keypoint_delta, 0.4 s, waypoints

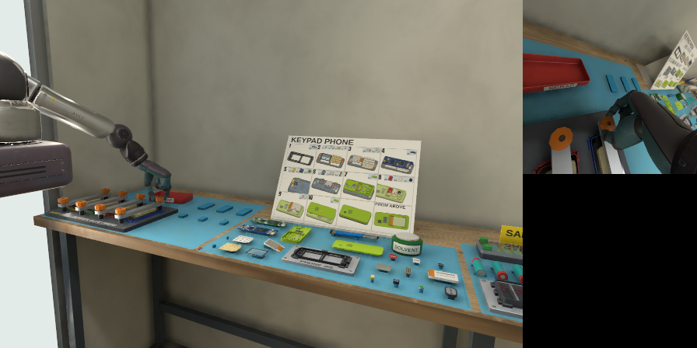R -342 274 1100, 0 100 0, 92 0 39, 11, tips 13 29 124, 18 65 125, 6 45 63, -10 43 56, -22 42 51. Base. Camera 1130, 0 17 99, 100 -2 0

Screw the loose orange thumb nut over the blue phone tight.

R501500500509500505489500496t507529489i502471488m500500500r500500500l501499501 B500500499
